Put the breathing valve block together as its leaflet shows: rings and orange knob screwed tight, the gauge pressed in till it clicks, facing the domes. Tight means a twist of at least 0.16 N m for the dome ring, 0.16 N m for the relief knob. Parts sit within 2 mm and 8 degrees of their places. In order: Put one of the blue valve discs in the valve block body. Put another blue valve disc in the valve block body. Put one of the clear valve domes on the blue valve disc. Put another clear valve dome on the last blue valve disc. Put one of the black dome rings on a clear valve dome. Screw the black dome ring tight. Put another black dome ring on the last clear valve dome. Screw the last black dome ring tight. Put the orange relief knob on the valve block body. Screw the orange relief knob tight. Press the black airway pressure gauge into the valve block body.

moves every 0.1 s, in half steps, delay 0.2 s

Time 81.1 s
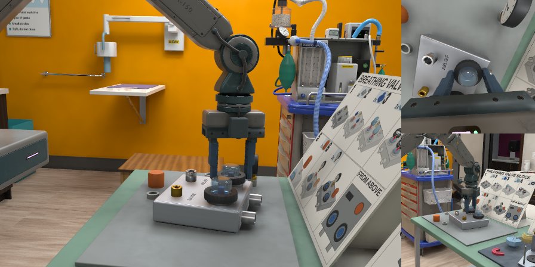C511 R516559428500600500600500510057e443452419

R500502500500610500500
R500502500500610500500
R500502500500610500500
R500502500500612500500
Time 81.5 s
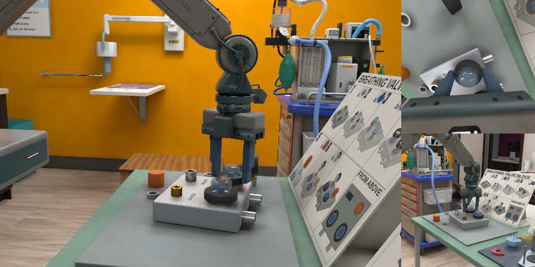C511 R516559428500600500576500435057e443450426

R500502500500610500500
R500502500500610500500
R500502500500610500500
R500502500500612500500
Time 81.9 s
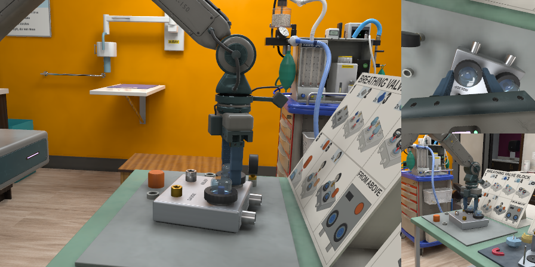C511 R516559428500600500507500400057e444449433

R500502500500612500500
R500502500500610500500
R500502500500610500500
R500502500500610500500
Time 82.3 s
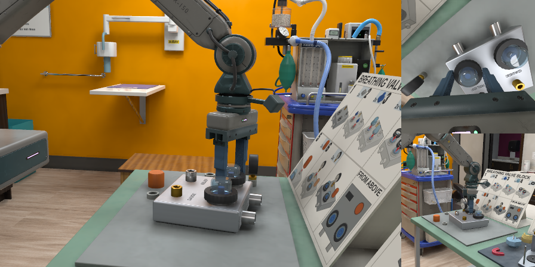C511 R516559428500600500433500426057e445450441

R500502500500610500500
R500502500500610500500
R500502500500610500500
R500502500500612500500
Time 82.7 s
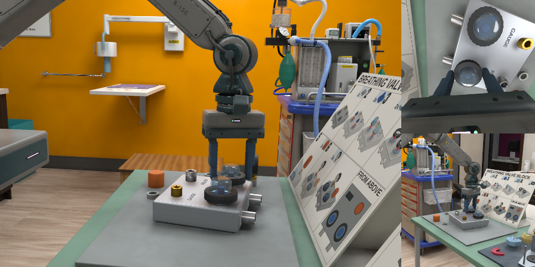C511 R516559428500600500400500496057e445451448

R500502500500612500500
R500502500500610500500
R500502500500610500500
R500502500500610500500e506524544
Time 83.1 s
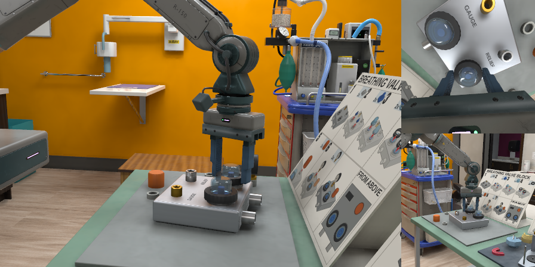C511 R516559428500600500428500569057e446454456

R500502500500610500500
R500500500500608500500
R500500500500590500500
R500500500500568500513
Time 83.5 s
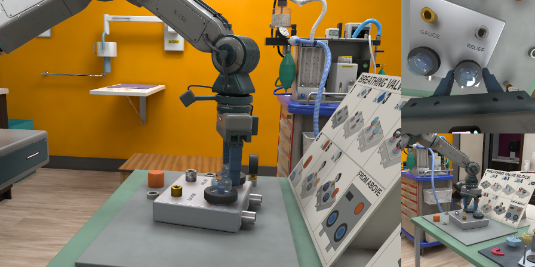C511 R516559428500600500499500600057e447458464

R500500500500540500500
R500502500500518500500
hold
hold
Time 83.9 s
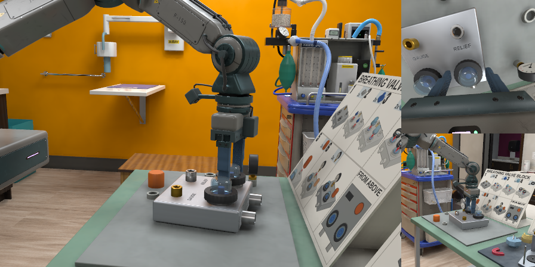C511 R516559428500600500541500591070e448461468

hold
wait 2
R500486500500484500500
R501474501500464500500
R501478501500434500500
